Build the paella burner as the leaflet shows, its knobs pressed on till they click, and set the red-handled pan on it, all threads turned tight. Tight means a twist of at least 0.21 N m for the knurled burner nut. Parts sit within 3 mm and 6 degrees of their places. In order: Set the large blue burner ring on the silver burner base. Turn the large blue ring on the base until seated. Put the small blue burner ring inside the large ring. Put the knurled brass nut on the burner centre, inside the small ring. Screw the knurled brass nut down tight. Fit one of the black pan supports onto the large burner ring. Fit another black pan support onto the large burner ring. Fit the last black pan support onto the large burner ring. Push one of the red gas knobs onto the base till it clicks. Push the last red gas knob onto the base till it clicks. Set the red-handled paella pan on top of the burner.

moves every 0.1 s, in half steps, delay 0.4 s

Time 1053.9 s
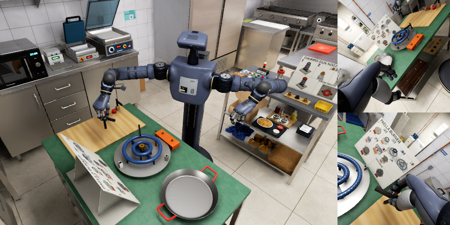C535 R414682493500600499464500407005t514536625i524556625m506557626r490543556l478542551e405662590 L599677486500600500592500540036t514479624i524428625m507428625r490460565l479461559e674654547

R538512442499460498500
R544514431499454498500
R546514426499450498500
R544514427499450498500
R545514429497450499500
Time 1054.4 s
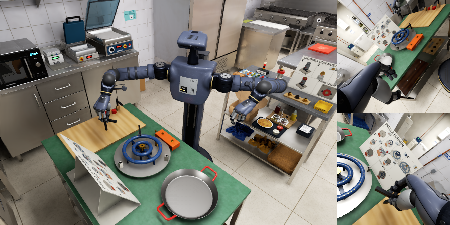C535 R416683489501600499473500404005t514536625i524556625m506557626r490543556l478542551e406663587 L599677486500600500592500540036t514479624i524428625m507428625r490460565l479461559e674654547

R544514427497450499500
R543514428497450499500
R542512426497450499500
R540516426499450498500
R538520433499454498500
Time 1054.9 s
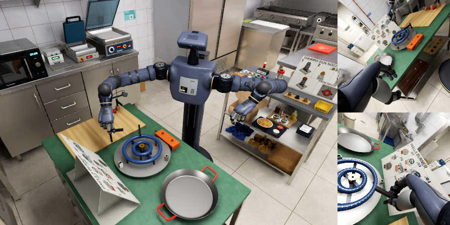C535 R428687470503600500519499402005t514536625i524556625m506557626r490543556l478542551e412666567 L599677486500600500592500540036t514479624i524428625m507428625r490460565l479461559e674654547

R526532458497470499500
R512536480498486501500
R499524496
R496506501
hold
